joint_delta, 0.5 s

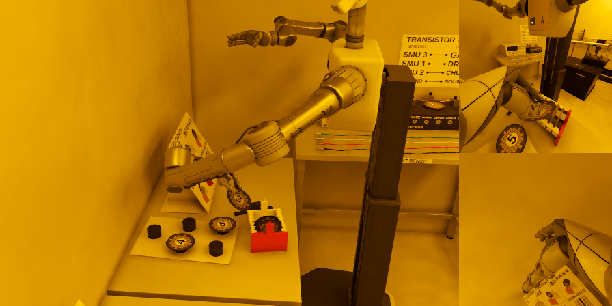R joints -8 90 22 131 -115 15 -61, 502 -245 1419, 37 93 -8, 93 -37 4, 104, tips 9 -10 133, 25 112 135, 7 113 135, -11 113 131. L joints 51 70 -77 75 -47 103 90, 409 385 1068, -64 9 -76, 32 93 -16, 0, tips 17 -39 134, 25 -53 135, 7 -53 135, -11 -46 62. Torso joints 890. Base. Camera 155 1704 1859, 19 -88 -44, -98 -20 -1

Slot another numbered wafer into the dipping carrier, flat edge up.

R501500499500500500500500 L432563497573609418660500t498494499i499503499m500501500r500500500 B500500500
